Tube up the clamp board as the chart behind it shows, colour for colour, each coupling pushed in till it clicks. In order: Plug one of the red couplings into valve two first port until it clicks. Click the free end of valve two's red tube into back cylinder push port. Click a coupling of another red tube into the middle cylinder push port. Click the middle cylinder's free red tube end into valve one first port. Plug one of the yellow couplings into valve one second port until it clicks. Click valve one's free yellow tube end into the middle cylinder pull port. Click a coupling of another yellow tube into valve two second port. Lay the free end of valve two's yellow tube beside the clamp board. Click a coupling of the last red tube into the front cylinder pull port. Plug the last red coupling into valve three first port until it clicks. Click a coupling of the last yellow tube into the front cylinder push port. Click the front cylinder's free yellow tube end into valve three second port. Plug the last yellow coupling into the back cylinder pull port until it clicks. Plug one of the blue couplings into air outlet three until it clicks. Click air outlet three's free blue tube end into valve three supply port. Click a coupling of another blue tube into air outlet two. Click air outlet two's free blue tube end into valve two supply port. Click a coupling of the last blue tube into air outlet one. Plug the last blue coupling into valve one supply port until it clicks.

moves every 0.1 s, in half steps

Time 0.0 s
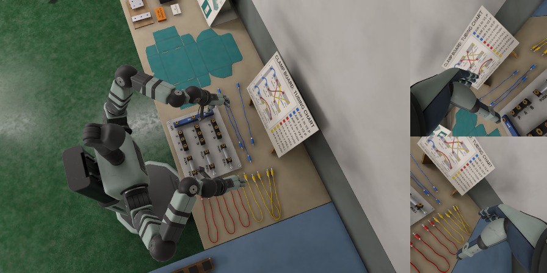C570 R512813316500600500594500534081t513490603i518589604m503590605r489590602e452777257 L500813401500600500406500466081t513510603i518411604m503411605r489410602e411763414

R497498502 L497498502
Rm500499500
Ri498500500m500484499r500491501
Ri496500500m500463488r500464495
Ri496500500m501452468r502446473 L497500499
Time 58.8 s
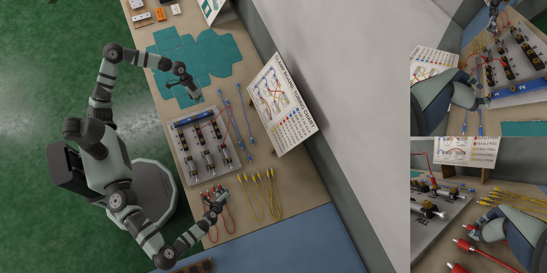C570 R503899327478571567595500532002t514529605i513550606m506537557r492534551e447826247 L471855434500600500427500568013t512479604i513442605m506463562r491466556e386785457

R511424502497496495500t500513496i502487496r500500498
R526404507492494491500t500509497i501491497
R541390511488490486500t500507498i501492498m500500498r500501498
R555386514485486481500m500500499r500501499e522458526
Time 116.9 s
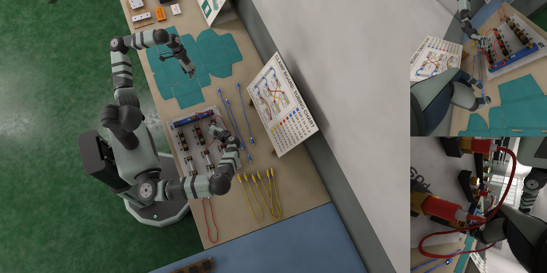C570 R500882407513567573402498520001t510531604i513551606m506538553r492536547e501808316 L462851469500600500427500569013t513478604i513442605m506463562r492467556e383810484

R502508496500510500500
R504508495
hold
hold
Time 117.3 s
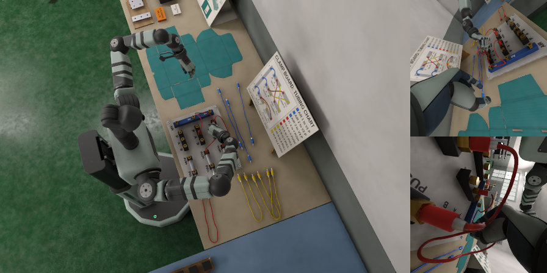C570 R500883407516567573403497523000t510532604i513551606m506538553r492536547e501808315 L462851469500600500427500569013t513478604i513442605m506463562r492467556e383810484

R505508497497488499500
R507510496497476499500
R509512496499472498500
R509512496499474498500
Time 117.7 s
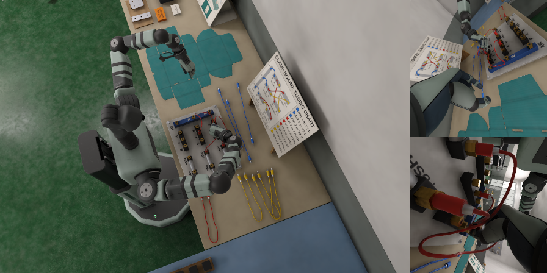C570 R500883407505567574400498509000t510532604i513551606m506538553r492536547e501809319 L462851469500600500427500569013t513478604i513442605m506463562r492467556e383810484

R507510496497484499500
hold
R505508497500500500500
hold
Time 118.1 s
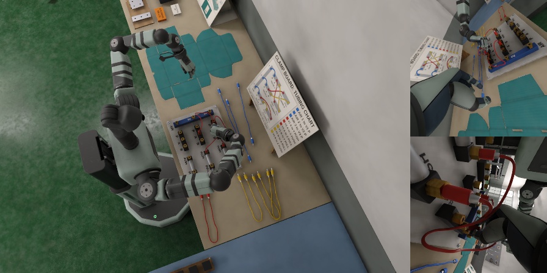C570 R500883407499567574400498501000t510532604i513552606m506538553r492536547e502811320 L462851469500600500427500569013t513478604i513442605m506463562r492467556e383810484

hold
R501504497t505515494i504480492m500500502r500500501
R499500498498500497500t503501499i501494497m500499503r500499504
R498494497493500486500t502491501i499504499m500498507r500500506
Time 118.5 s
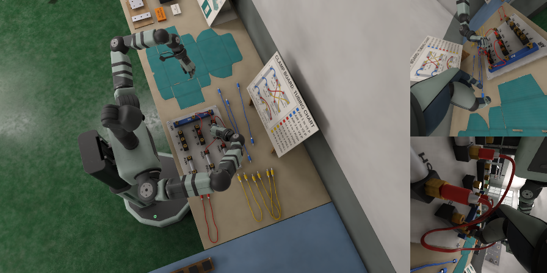C570 R500883407500568574400498501001t511531604i518551606m506537554r492535548e501810321 L463851469499600500427499569013t513478604i513442605m506463562r492467556e383810484

R496484498490500471500t502490501i494507499m500499507r500499505
R491472501485500452500t502491500i497507499m500500506r500499504
R488464500480500439500t501495500i498504500r500499503e437388539
R492468498479500435500t500499500i499501500
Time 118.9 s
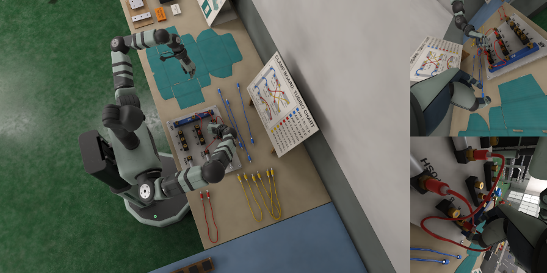C570 R500878407523572566405530500014t513521604i512558605m506536561r492534554e492791326 L463851469499600500428499569013t513478604i513442605m506463562r492467556e383810484

R495476496481500441500i500499500
R501486494486500457500
R502494496491500472500
R501498497497500488500
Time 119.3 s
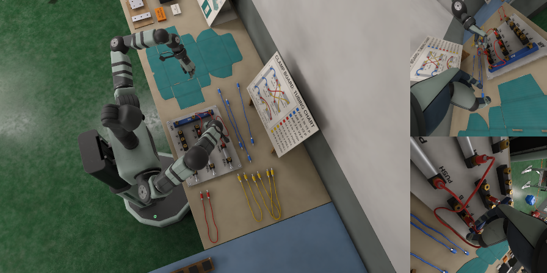C570 R500874407546567559420559495013t513521605i512557605m506536562r492534555e479778335 L462851469500600500428500569013t513478604i513442605m506463562r492467556e383810484

R498498497
R498500497500500500500
hold
hold
hold
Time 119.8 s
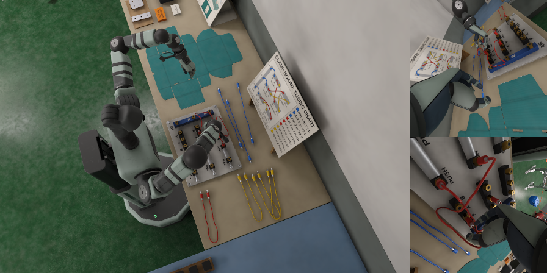C570 R501874407548566558422562495013t513521605i512557605m506536562r492534555e478777335 L463851469499600500428499569013t513478604i513442605m506463562r492467556e383810484

R503498501
R506496501
R504502499
R502508499
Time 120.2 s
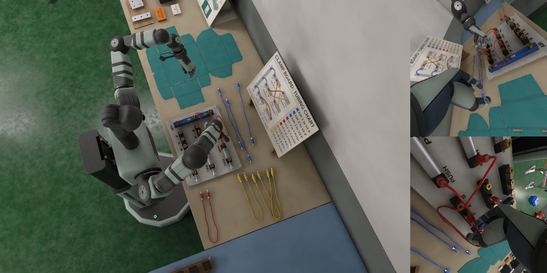C570 R502874407548566558421562494013t513521605i512557605m506536562r492534555e479778336 L463851469499600500427499569013t513478604i513442605m506463562r492467556e383810484

R497510499
R493510500
R492512498i500502501
R492514498i500505502
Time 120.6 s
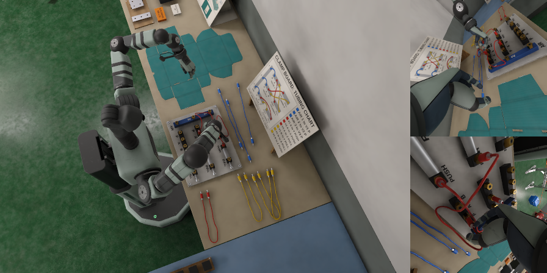C570 R500876408548566558422562495010t513521605i513551604m506536562r492534555e479778337 L462851469500600500428500569013t513478604i513442605m506463562r492467556e383810484

R494516499i499508502
R496516498i499511503
R499516496i499515504
R499518496i498518504
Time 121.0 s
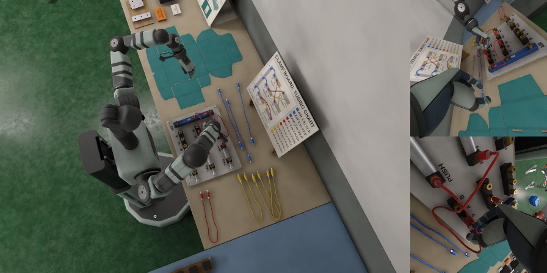C570 R499877408548565559422562495007t513522605i514546602m506536562r492534555e479779337 L462851469500600500427500569013t513478604i513442605m506463562r492467556e383810484

R502518496i498521504
R502520496i498524504
R502520496i498526504
R504522495i498529504
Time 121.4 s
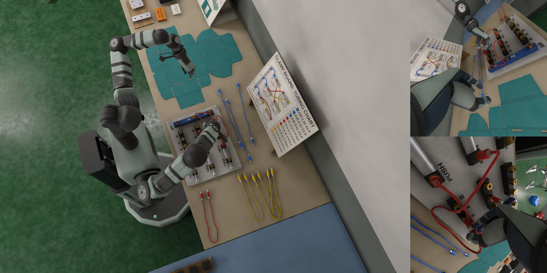C570 R499877409548565559422562495007t513522605i514545602m506536562r492534555e479779338 L462851469500600500427500569013t513478604i513442605m506463562r492467556e383810484

R504524495i498531504
R506526494i498533503
Ri498536503
Ri498538502
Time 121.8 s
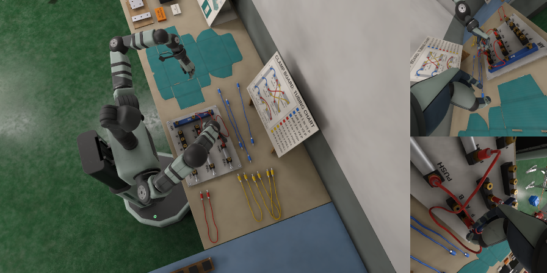C570 R499878408548565559422562495009t513522605i513550603m506536562r492534555e480780338 L462851469500600500427500569013t513478604i513442605m506463562r492467556e383810484

R505522497i498536501
Ri499537500
Ri499538500
R501518494i499538500
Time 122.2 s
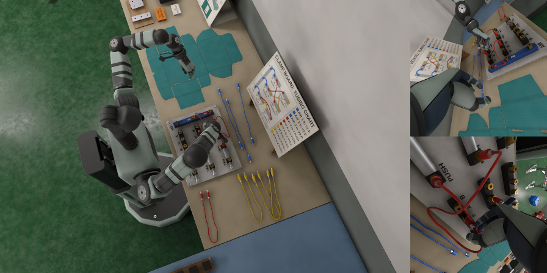C570 R500877408548565559422562495010t513522605i513551604m506537562r492534555e480780338 L462851469500600500428499569013t513478604i513442605m506463562r492467556e383810484

R501498483498500501500i499539500
R498472468501502502500i499538499
R504446452504510507500i500513499
R512432437506520513500i500479501
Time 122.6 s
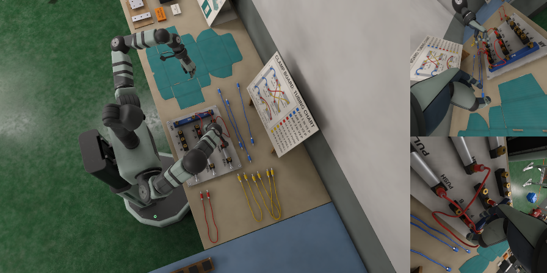C570 R501870401549566558419559501026t513521605i512584605m506536562r492534555e478775330 L463851469499600500427499569013t513478604i513442605m506463562r492467556e383810484

R527446428508534523500i501472501
R540466426511544531500i501478500e524510401
R543484434511548536500
R537494443511550538500
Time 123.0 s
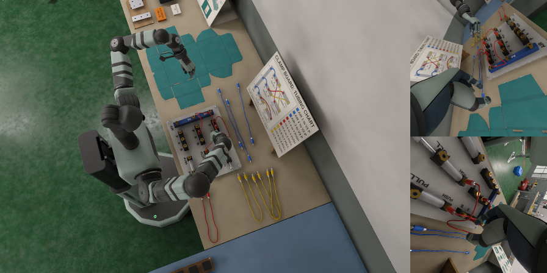C570 R509864385549574547413537533013t513521605i513558606m506536562r492534555e481775309 L463851469499600500428499569013t513478604i513442605m506463562r492467556e383810484

R530496451510550537500
R525496458510548537500
R524496460509548539500
R524496463509548539500
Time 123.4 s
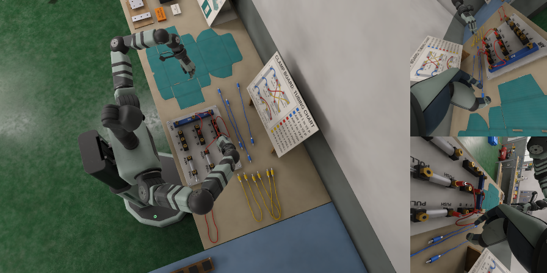C570 R514863376541584536425509566013t513522605i513558606m506536562r492534555e484781295 L462851469500600500427500569013t513478604i513442605m506463562r492467556e383810484

R523496466509548539500
R523496466507548541500
R521498467507546541500
R520498468506546539500
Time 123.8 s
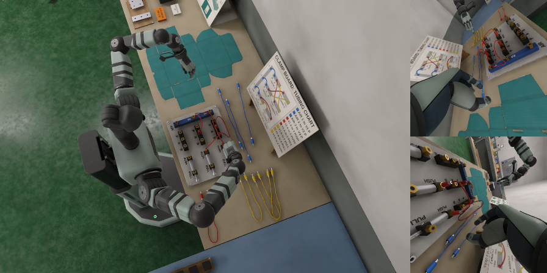C570 R519864369525592529454485588013t513522605i513558606m506536562r492534555e485788284 L463851469499600500427499569013t513478604i513442605m506463562r492467556e383810484

R521498467507546541500e499536455
R521498467507546541500
R521500467507546541500
R521498467508546542500
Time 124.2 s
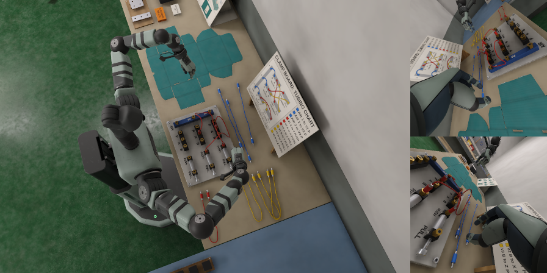C570 R523864362505595529494471596013t513522605i513558606m506536562r492534555e484795275 L463851469499600500428499569013t513478604i513442605m506463562r492467556e383810484

R521500467510546541500
R522502464510546541500
R524504463507546541500
R523506461507546541500
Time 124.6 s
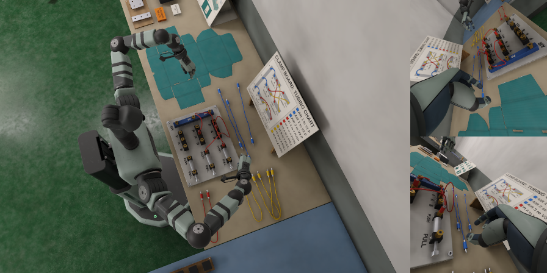C570 R528864354487592537537470588013t513522605i513558606m506536562r492534555e481801267 L463851469499600500427499569013t513478604i513442605m506463562r492467556e383810484

R523510461510546541500
R525514458512546540500
R525524455511546538500
R525534455511546538500
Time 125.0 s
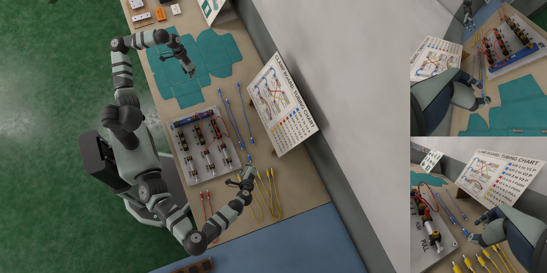C570 R532868347477584550569478569013t513522605i513558606m506536562r492534555e478808260 L463851469499600500428499569013t513478604i513442605m506463562r492467556e383810484

R526552452512546540500
R526566452511544538500
R524570456510538529500
R520566465507528522500
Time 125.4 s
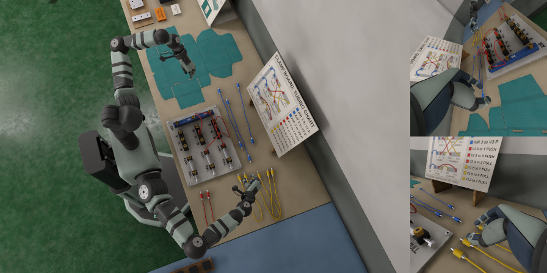C570 R539883336474571565592497539013t513522605i513558606m506536562r492534555e477816257 L463851469499600500427499569013t513478604i513442605m506463562r492467556e383810484

R510554479503516512500
R503540491
R499520498
hold
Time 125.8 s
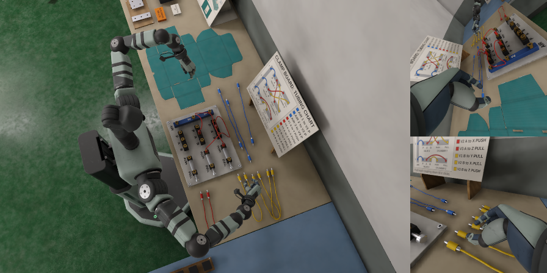C570 R540890334475570567594500535013t513522605i513558606m506536562r492534555e479819259 L463851469499600500427499569013t513478604i513442605m506463562r492467556e383810484

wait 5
R498498501
hold
hold
hold
R491508515499502498500
